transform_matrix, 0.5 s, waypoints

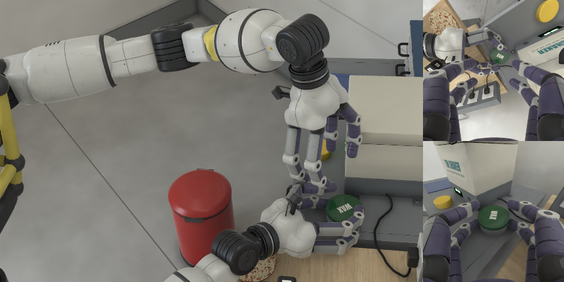R 968 256 49, 65 71 -27, 74 -68 0, 71, tips 29 -48 235, 29 48 235, -29 54 236, -29 -53 236. L 934 252 220, 19 -9 -98, 44 90 0, 94, tips 29 60 234, 29 -59 234, -29 -59 234, -29 59 234. Camera 1012 -825 1353, -23 68 -69, 97 22 -10
right matrix: 0.184 0.737 0.651 0.968 0.203 -0.676 0.708 0.256 0.962 0.002 -0.274 0.049; gripper: 0.071; thumb: 0.029 -0.048 0.235; index: 0.029 0.048 0.235; middle: -0.029 0.054 0.236; ring: -0.029 -0.053 0.236
left matrix: -0.879 0.438 0.189 0.934 0.428 0.899 -0.092 0.252 -0.210 -0.001 -0.978 0.220; gripper: 0.094; thumb: 0.029 0.060 0.234; index: 0.029 -0.059 0.234; middle: -0.029 -0.059 0.234; ring: -0.029 0.059 0.234

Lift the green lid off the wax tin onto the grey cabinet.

right matrix: 0.180 0.748 0.638 0.942 0.206 -0.663 0.719 0.245 0.962 0.002 -0.274 0.049; gripper: 0.072; thumb: 0.029 -0.049 0.235; middle: -0.029 0.040 0.233; ring: -0.029 -0.041 0.233
left matrix: -0.865 0.466 0.186 0.940 0.455 0.885 -0.098 0.248 -0.210 0.000 -0.978 0.185; thumb: 0.029 0.060 0.235; index: 0.029 -0.060 0.234; middle: -0.029 -0.060 0.234; ring: -0.029 0.060 0.234
